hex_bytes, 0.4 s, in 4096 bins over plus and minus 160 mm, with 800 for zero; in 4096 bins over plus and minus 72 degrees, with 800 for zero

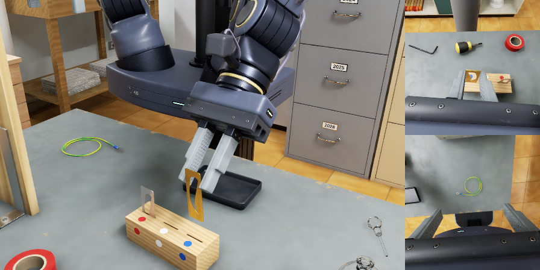R -260 103 746, 0 100 0, -84 0 54, 110. L -5 273 438, -42 73 -55, -77 3 63, 24. Camera 398, 0 44 90, 100 0 0

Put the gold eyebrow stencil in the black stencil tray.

80080480080080080000061694E76E7CA647A52FFF
